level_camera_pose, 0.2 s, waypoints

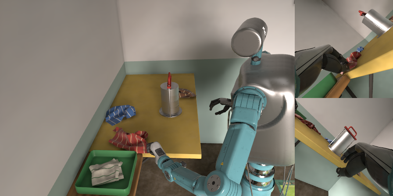R 350 840 1290, -63 75 22, -71 -67 24, 29, tips 15 25 124, 21 69 125, 4 69 125. L -49 839 957, -41 64 65, 30 77 -56, 0, tips 15 -40 125, 22 -52 126, 4 -49 125. Base. Camera 865, -4 48 87, 100 8 0
R588710573437575522429433524029t500500500i500500500m500500500 L488710489459564565530577444000t500500500i500500500m500500500 B500500500

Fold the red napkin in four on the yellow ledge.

R588710573437574522430433524030 L489704491458567561534574442000t501486495i498511495m500502499
